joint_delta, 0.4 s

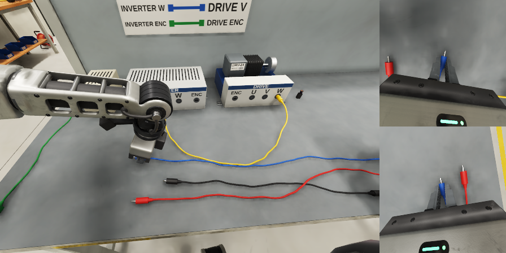R joints 119 111 -120 101 -120 91 -85, 245 -631 15, -7 -34 -94, -98 20 0, 13. L joints 93 15 -104 105 -96 95 -16, 386 72 15, 9 33 -94, 96 -26 0, 13. Torso joints 375. Base. Head -11 46. Camera 118 -15 389, 68 -13 -72, -19 -98 0

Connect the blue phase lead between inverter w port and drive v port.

R496500528507505514468488 L512506508509507505482488 B500500500
